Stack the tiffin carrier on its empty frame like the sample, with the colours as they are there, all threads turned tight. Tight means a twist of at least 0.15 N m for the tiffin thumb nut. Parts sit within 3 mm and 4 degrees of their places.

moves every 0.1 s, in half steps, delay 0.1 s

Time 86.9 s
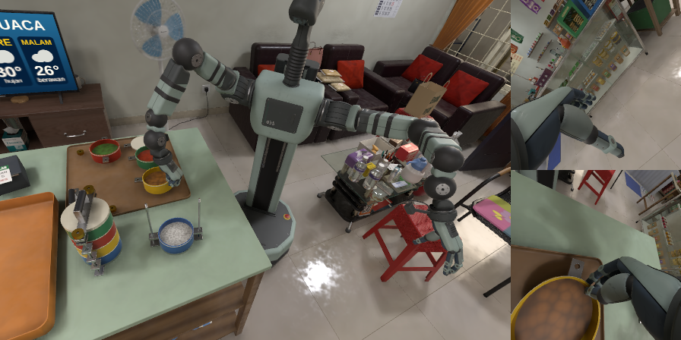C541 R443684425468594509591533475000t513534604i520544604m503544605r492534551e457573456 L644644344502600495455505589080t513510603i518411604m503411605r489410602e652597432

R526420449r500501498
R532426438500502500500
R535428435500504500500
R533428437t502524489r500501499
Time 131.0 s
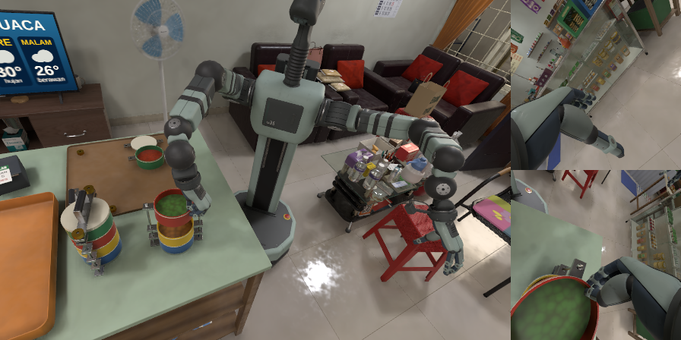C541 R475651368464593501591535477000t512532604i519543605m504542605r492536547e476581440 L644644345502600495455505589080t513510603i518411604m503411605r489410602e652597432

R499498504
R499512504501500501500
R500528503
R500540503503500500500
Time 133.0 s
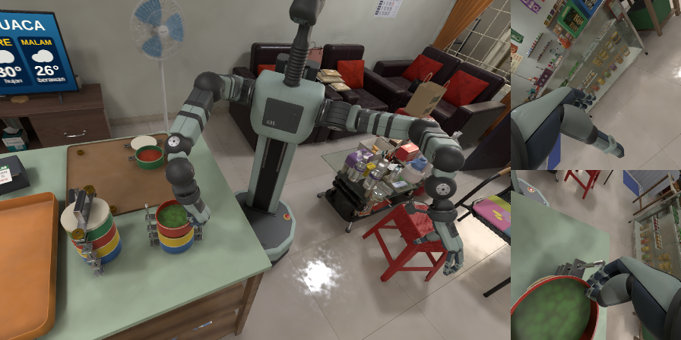C541 R475664367464593503591535479000t512532604i519542604m504542605r492536547e476588436 L644644344502600495455505589080t513510603i518411604m503411605r489410602e652597432

R500502503
R499504504
R499504504
R499502504
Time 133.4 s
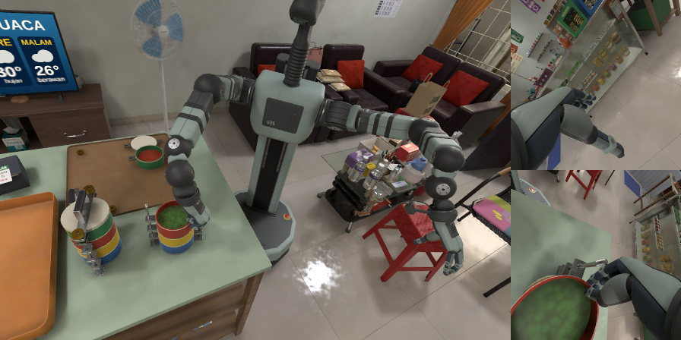C541 R475665367464593503591536480000t512532604i519542604m504542605r492536547e476589436 L644644344502600495455505589080t513510603i518411604m503411605r489410602e652597432

R500500503
R500500503
R500500503
R499500504
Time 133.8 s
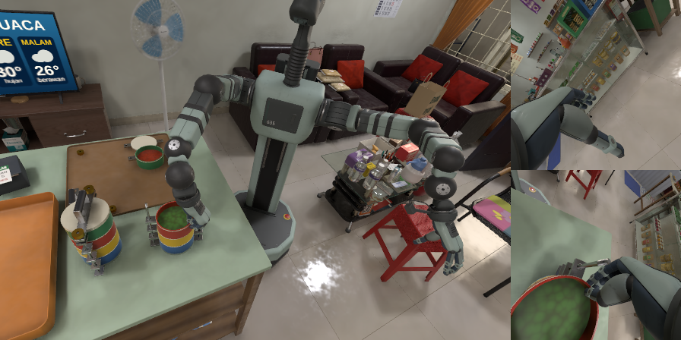C541 R475666367464593503591536480000t512532604i519542604m504542605r492536547e476590436 L644644344502600495455505589080t513510603i518411604m503411605r489410602e652597432

R499500504
hold
hold
R499500504501498499500t499511496i500497499m500493496
Rt500501500i500500501m500500501
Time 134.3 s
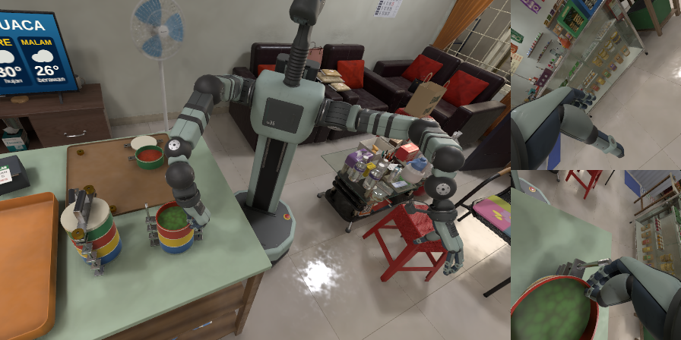C541 R475666367464593503591536480000t512532604i519542604m504542605r492536547e476590436 L644644345502600495455505589080t513510603i518411604m503411605r489410602e652597432

Rt500499500i500501500m500501500
hold
Rt500500499i500501499m500502499
Rt500500499i500501500m500502500
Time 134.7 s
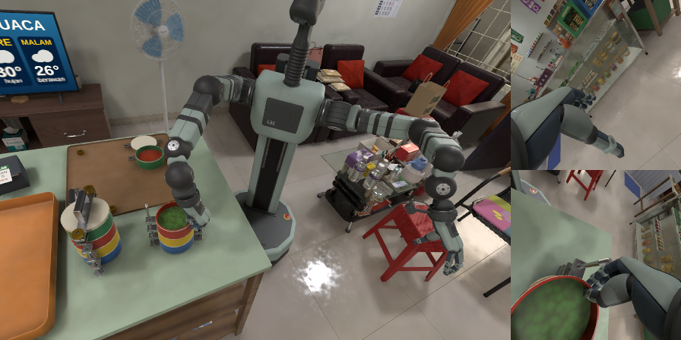C541 R475667367465594503592535481001t512530604i519544604m505543605r492536547e475591436 L644644344502600495455505589080t513510603i518411604m503411605r489410602e652597432

Rt500496500i500506500m500506500
R500494503t500491500i501512500m500512500r500499504
R500474503t500488501i500514501m500514501r500498505
R500450503t500492501i500510501m500511501r500498506
R497426503t500497500r500499504
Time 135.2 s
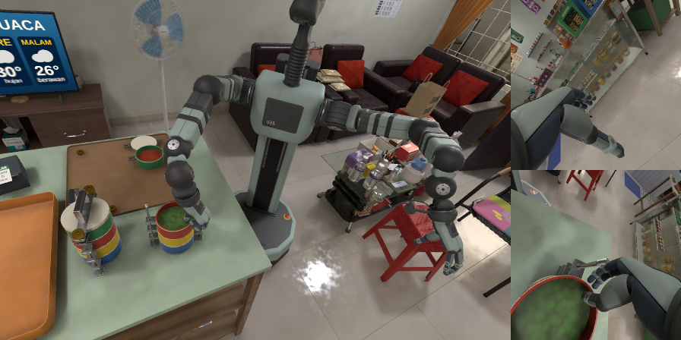C541 R475664367465593504592535481020t512522604i520555605m505554605r492535550e475590436 L644644344502600495455505589080t513510603i518411604m503411605r489410602e652597432

R497410506m501502500r500499503
R493406515
R484414530i501501500r500500501
R470450558
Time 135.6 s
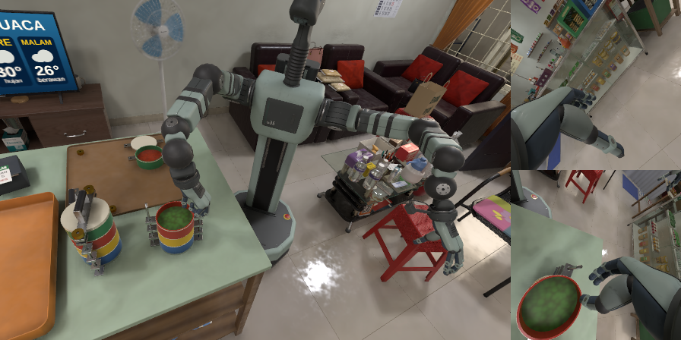C541 R474644369465593503592535481028t512519604i519559605m505560606r492533555e474579442 L644644344502600495455505589080t513510603i518411604m503411605r489410602e652597432

R455488583501498499500
R452510591
R452522591501498499500e492456547
R452528589
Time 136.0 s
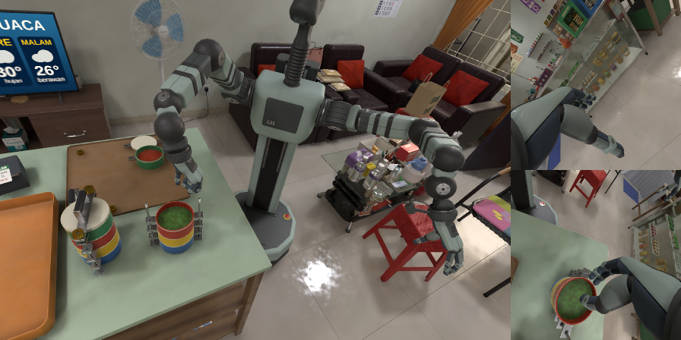C541 R465642386465594503592535482028t512519604i520560605m506560606r492534555e472566454 L644644345502600495455505589080t513510603i518411604m503411605r489410602e652597432

R454530587503500500500
R454532587
R454532587501498499500
R455532589
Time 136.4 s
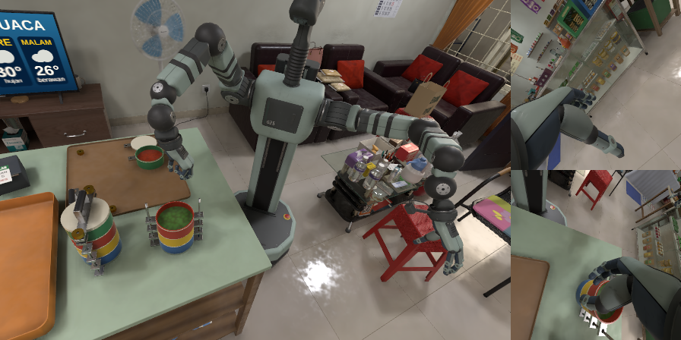C541 R456648403465594504592535483028t512519604i520560605m506560606r492534555e472561460 L644644345502600495455505589080t513510603i518411604m503411605r489410602e652597431

R455534589
R454534587
R454534587503500500500
R455534586
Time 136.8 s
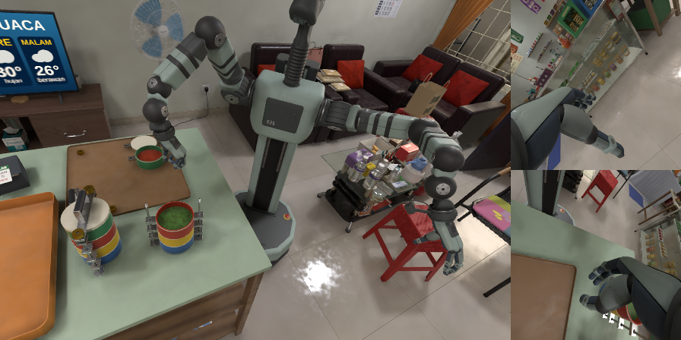C541 R446656422466594504592534484028t512519604i520560605m506560606r492534555e471559464 L644644345502600495455505589080t513510603i518411604m503411605r489410602e652597431

R455534586501498499500
R454534587
R454534587
R455532586
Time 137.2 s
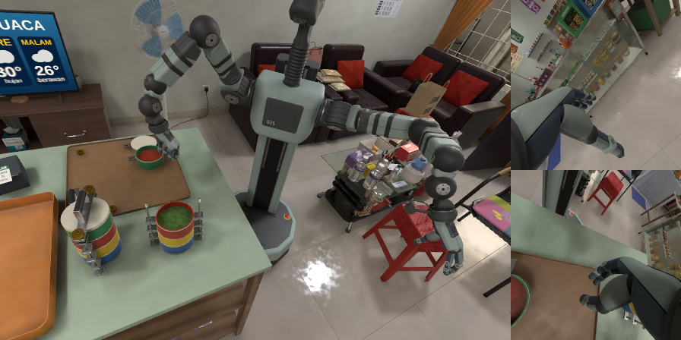C541 R436663441466594505593534485028t512519604i520560605m506560606r492534555e466559466 L644644345502600495455505589080t513510603i518411604m503411605r489410602e652597431

R455534583503498500500
R464542572
R473550555
R483550531
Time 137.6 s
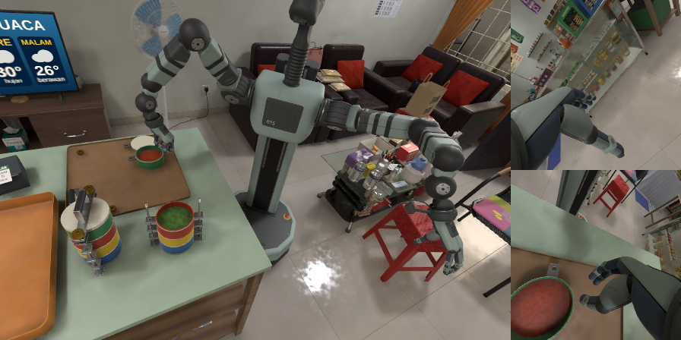C541 R427672459467594505593534486028t512519604i520560605m506560606r492534555e458564467 L644644345502600495455505589080t513510603i518411604m503411605r489410602e652597431

R494542511
R501524501
hold
hold
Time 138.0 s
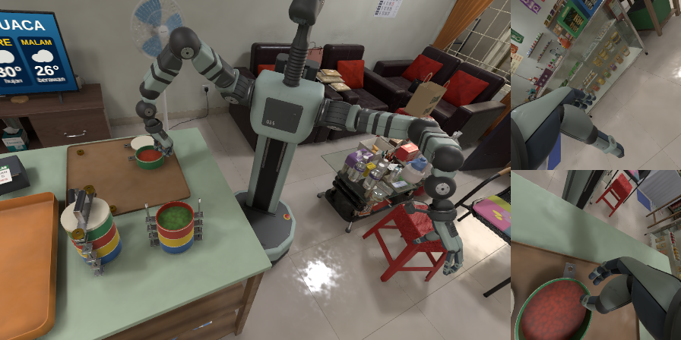C541 R424681462466594506593534486028t512519604i520560605m506560606r492534555e452569465 L644644344502600495455505589080t513510603i518411604m503411605r489410602e652597431

hold
hold
hold
hold
hold
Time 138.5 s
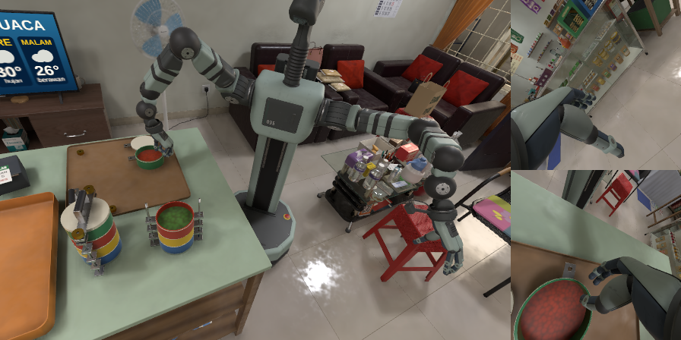C541 R425681462466594506593534486028t512519604i520560605m506560606r492534555e452569465 L644644345502600495455505589080t513510603i518411604m503411605r489410602e652597431

R500500500
hold
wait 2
R501518504t500502500i500497500m500496499
R501534504t500504500i500495500m500494499
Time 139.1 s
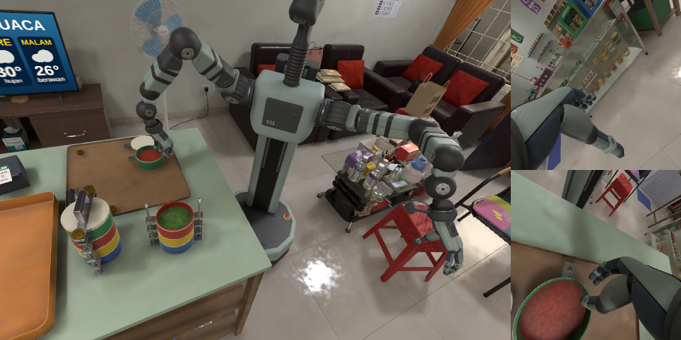C541 R425681462466594506593534486028t512519604i520560605m506559606r492534555e451571464 L644644345502600495455505589080t513510603i518411604m503411605r489410602e652597431

R500538503m500495500
R500532503t500503500i500495500m500496500
R500518503t500503500i500495500m500496500
Rt500503500i500495500m500495500
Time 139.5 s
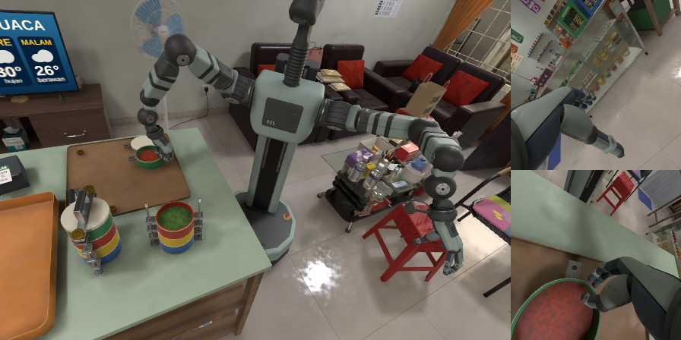C541 R425689462466594506593534486019t512523604i520555605m506554605r492534555e448575463 L644644345502600495455505589080t513510603i518411604m503411605r489410602e652597431

Rt500503500i500495500m500495500
Rt500503500i500495500m500495500
Rt500503500i500495500m500495500
Rt500504500i500494500m500495500
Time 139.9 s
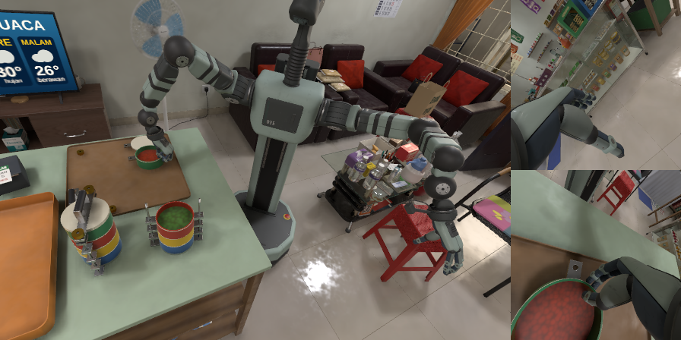C541 R425689463466594506593534486010t513526604i520549605m506548605r492534555e448575462 L644644345502600495455505589080t513510603i518411604m503411605r489410602e652597431

Rt500504500i499494500m500495500
Rt500504501m500499500
Rt500504500
Rt500504499i499496499m499497499
